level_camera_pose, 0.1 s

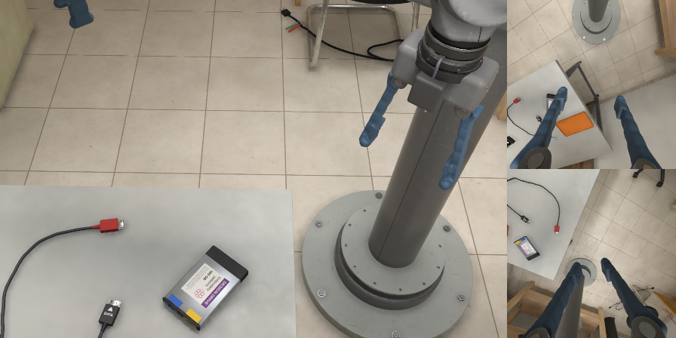R -259 491 655, 0 100 0, -58 0 82, 40. L 204 544 427, -3 100 -5, 80 0 -60, 98. Camera 800, 1 80 59, 100 -1 0
R435623414500600500442500582040 L551636357497600495580500440098

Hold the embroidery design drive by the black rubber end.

L550637357495600495583501445098
